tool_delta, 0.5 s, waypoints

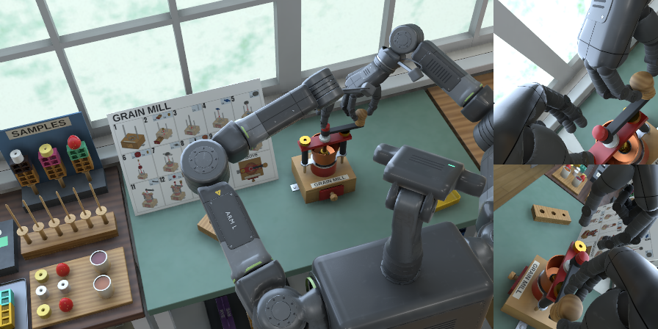R 216 1143 1109, -2 100 -6, -97 -3 -25, 26, tips 15 22 125, 24 63 126, 7 64 125, -10 43 56, -22 42 51. L 115 1108 1066, 0 100 0, 1 0 -100, 29, tips 15 -26 126, 25 -69 127, 7 -71 126, -10 -40 64, -21 -39 57. Base. Camera 1387, -5 77 64, 100 7 0

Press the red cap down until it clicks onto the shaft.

R501501484500500500527t500487500i500518500m500518500r500498506l501498505 L460569415500500500540t499521499i499480499m499482499r500500502l501500502 B500500500
